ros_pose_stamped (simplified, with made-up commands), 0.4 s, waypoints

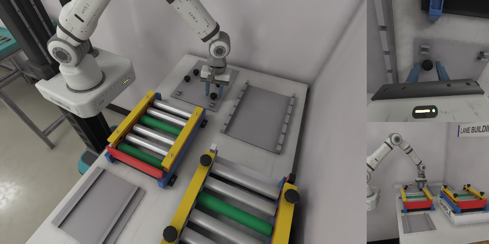R 565 223 896, -1 -1 -100, -97 -25 1, 41. Base. Camera 797 -386 1501, -34 53 -78, 86 51 -3
pose: {position: {x: 0.5646, y: 0.2226, z: 0.8957}, orientation: {x: 0.792, y: -0.610, z: 0.000, w: 0.004}}
gripper: {position: 0.0410}
base: {forward: 0.0000, left: 0.0000, turn_left: 0.000}

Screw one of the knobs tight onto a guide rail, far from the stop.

pose: {position: {x: 0.5651, y: 0.2226, z: 0.8903}, orientation: {x: 0.792, y: -0.610, z: 0.000, w: 0.004}}
base: {forward: -0.0002, left: 0.0000, turn_left: 0.000}
